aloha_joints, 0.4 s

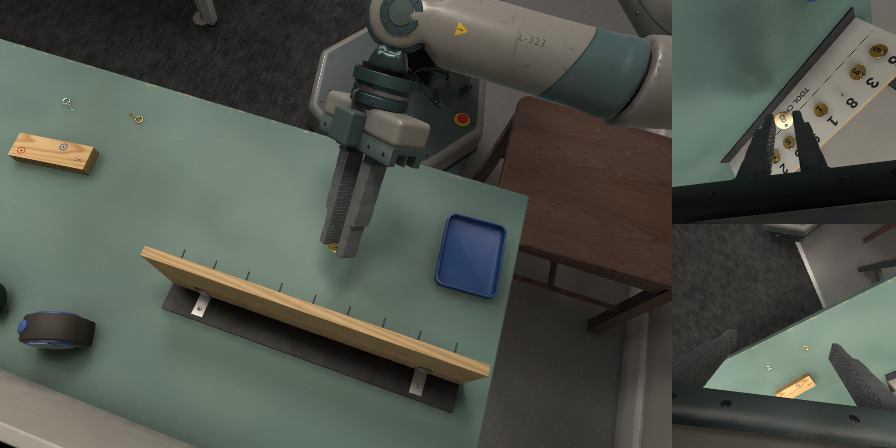R joints 112 5 -92 68 -69 97 -116, 641 49 220, 0 0 -100, 0 100 0, 128. L joints 87 73 -85 127 44 -91 46, 602 504 92, 59 42 -69, -7 88 48, 24. Torso joints 566. Camera 724 662 620, -23 -31 -92, -82 58 1
[1.521, 1.277, -1.481, 2.215, 0.765, -1.591, 0.806, 0.19, 1.955, 0.087, -1.613, 1.185, -1.209, 1.700, -2.027, 1.00, 0.566]

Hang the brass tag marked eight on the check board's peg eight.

[1.350, 1.449, -1.489, 2.262, 0.347, -1.414, 1.294, 0.17, 1.954, 0.087, -1.614, 1.184, -1.210, 1.700, -2.029, 1.00, 0.566]
